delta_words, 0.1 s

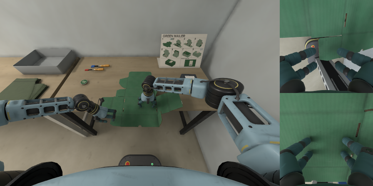R 51 589 356, 0 100 0, 100 0 -1, 70, tips 19 -42 129, 19 43 129, -19 44 129, -19 -43 129. L -183 577 239, 42 91 1, 91 -42 -1, 40, tips 19 28 112, 19 -28 112, -19 -28 112, -19 28 112. Base. Head 0 52. Camera 604, 0 79 62, 100 0 0

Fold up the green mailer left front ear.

R right 1 down 8 tipaway 0 close 1t500499500i500499500m500499500r500500500 L down 1 away 2 tipaway 0 open 1t499500500i500500500m500500500r500499500 B500500500
